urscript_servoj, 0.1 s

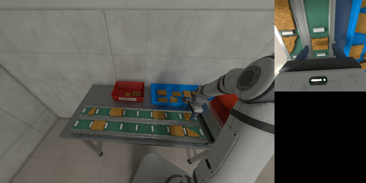R joints -5 24 115 0 41 70, 524 39 90, 0 0 -100, 90 43 0, 82. Torso joints 490. Base. Head 29 44. Camera -5 191 686, 63 36 -69, 49 -87 0
servoj([-0.0849, 0.4202, 2.0149, -0.0034, 0.7101, 1.2153])
rq_move(64)
set_torso([0.490])
set_base([0.000, 0.000, 0.0000])
set_head([0.5139, 0.7613])

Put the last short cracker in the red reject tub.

servoj([-0.0831, 0.4313, 2.0154, -0.0041, 0.6989, 1.2143])
set_base([0.000, 0.000, -0.0002])
